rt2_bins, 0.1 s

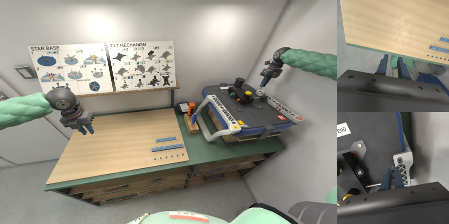R 816 -786 1104, -1 1 -100, 6 -100 -1, 10. L 535 369 1060, 0 0 -100, 6 -100 0, 26. Base. Head -6 43. Camera 144 -10 1533, 72 -7 -69, -10 -100 0

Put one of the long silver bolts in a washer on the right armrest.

0 130 121 123 128 128 128 255 128 128 128 128 128 128 195 128 128 128 128 128
